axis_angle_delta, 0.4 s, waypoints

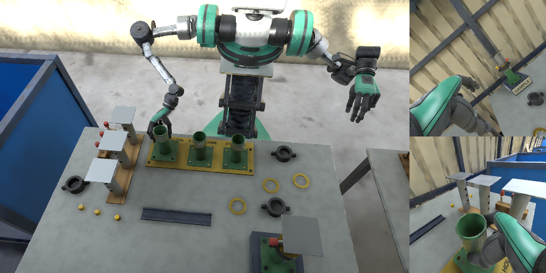R 505 -353 142, 60 24 -77, 37 -93 0, 53, tips 14 13 124, 23 81 125, 5 80 125, -10 43 56, -22 41 51. L 484 368 394, 48 -4 -88, -87 9 -48, 78, tips 15 0 125, 23 -94 126, 6 -94 126, -10 -40 66, -22 -39 60. Base. Camera 1138 -53 1074, -58 -9 -81, -14 99 -1

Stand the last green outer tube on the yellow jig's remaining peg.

right position: -0.4 0.1 -1.4; rotation: -0.02 0.23 -0.97 0.3; gripper: 3.8; thumb: 0.6 4.0 -1.2; index: -0.1 -2.0 -0.4; middle: 0.1 -2.1 -0.6; ring: 0.0 0.0 0.0; little: 0.0 0.0 0.0
left position: -0.1 0.1 0.1; rotation: -0.52 -0.85 0.03 0.1; gripper: 7.8; thumb: 0.0 0.1 0.0; index: 0.0 -0.1 0.0; middle: 0.0 0.0 0.0; ring: 0.0 0.0 -0.1; little: 0.0 0.0 0.0
base: 0.0 0.0 0.0
